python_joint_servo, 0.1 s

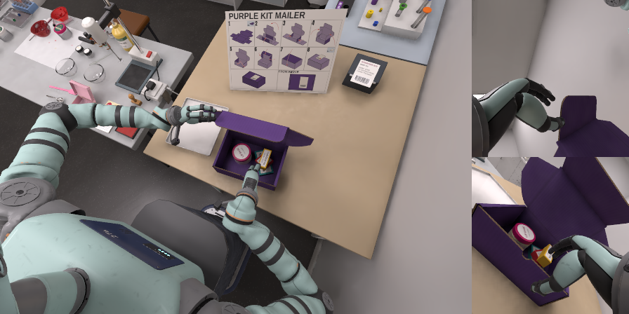R joints 13 37 -49 137 20 -98 87, 355 -120 905, 24 3 -97, 96 12 24, 62, tips 13 2 104, 17 77 105, 4 76 106. L joints 54 57 -77 103 36 57 -9, 445 41 1077, 38 -91 -19, 7 23 -97, 35, tips 12 -16 104, 18 -63 105, 3 -63 105. Torso joints 308. Base. Camera 223 -221 1623, 24 25 -94, 43 -89 -13
right.servo_j([0.230, 0.653, -0.848, 2.392, 0.344, -1.716, 1.511])
right.gripper.move(0.062)
right.move_thumb(0.013, 0.002, 0.104)
right.move_index(0.017, 0.077, 0.105)
right.move_middle(0.004, 0.076, 0.106)
left.servo_j([0.941, 0.995, -1.348, 1.805, 0.636, 0.988, -0.165])
left.gripper.move(0.035)
left.move_thumb(0.012, -0.016, 0.104)
left.move_index(0.018, -0.063, 0.105)
left.move_middle(0.003, -0.063, 0.105)
torso.move(0.308)
base.move(0.000, 0.000, 0.000)

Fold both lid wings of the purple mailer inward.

right.servo_j([0.234, 0.639, -0.826, 2.414, 0.379, -1.758, 1.503])
right.move_index(0.017, 0.078, 0.105)
right.move_middle(0.004, 0.077, 0.106)
left.servo_j([0.930, 1.026, -1.347, 1.826, 0.628, 1.002, -0.156])
left.gripper.move(0.036)
left.move_thumb(0.012, -0.015, 0.104)
